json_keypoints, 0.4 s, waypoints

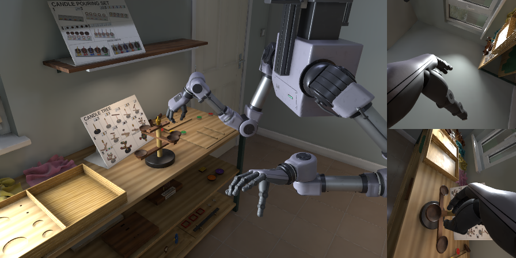R 476 -298 279, -2 -33 -94, 96 25 -11, 24, tips 15 27 124, 22 66 125, 5 67 126, -11 40 66, -27 38 59. L 314 365 309, 59 53 -61, -77 13 -62, 96, tips 15 12 123, 26 -105 124, 5 -106 125, -16 -106 122, -40 -102 103. Base. Camera 536 976 851, -10 -89 -44, -99 10 1
{"right": {"points": [478.7, -258.6, 392.4, 455.0, -303.7, 281.5, 497.7, -292.5, 276.7], "thumb": [15.2, 27.2, 124.0], "index": [22.2, 66.4, 125.4], "middle": [5.0, 66.6, 125.6], "ring": [-11.3, 39.9, 66.2], "little": [-27.1, 38.1, 59.3]}, "left": {"points": [244.1, 300.8, 382.6, 269.8, 372.4, 273.2, 359.1, 357.1, 345.6], "thumb": [15.0, 12.0, 123.1], "index": [25.9, -105.5, 124.4], "middle": [5.0, -106.2, 125.3], "ring": [-16.1, -106.4, 121.7], "little": [-39.7, -102.0, 103.2]}, "base": [0.0, 0.0, 0.000]}

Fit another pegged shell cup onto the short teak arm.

{"right": {"points": [479.0, -258.5, 392.3, 455.1, -303.6, 281.4, 497.9, -292.3, 276.5], "thumb": [15.3, 27.0, 124.1], "index": [21.8, 66.5, 125.3], "middle": [5.0, 66.7, 125.6], "ring": [-11.5, 39.7, 65.6], "little": [-27.2, 38.0, 59.4]}, "left": {"points": [244.1, 300.9, 382.6, 269.7, 372.5, 273.2, 359.0, 357.2, 345.6], "thumb": [15.0, 11.9, 123.1], "index": [25.9, -105.4, 124.4]}, "base": [17.5, -22.7, -0.030]}
